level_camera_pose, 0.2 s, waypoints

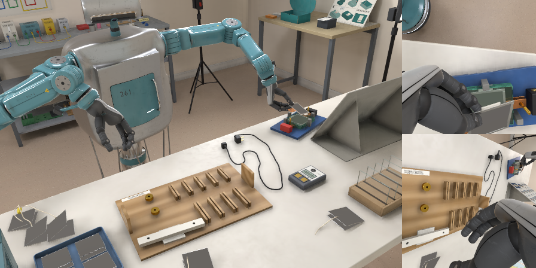R -261 513 845, 30 69 -66, 63 37 68, 40, tips 15 20 124, 24 75 125, 6 75 125. L 346 684 1399, 87 47 -17, 47 -88 -6, 0, tips 15 -39 124, 24 -52 125, 7 -53 125. Base. Camera 785, -3 50 87, 100 6 0
R435628461530569434563537568040t500500500i500500500m500500500 L587671600587547483547412494000t500500500i500500500m500500500 B500500500

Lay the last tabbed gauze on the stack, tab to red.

Ri500499500m500499500 L587679600586547484547412496001t501492497i498505498m499503498
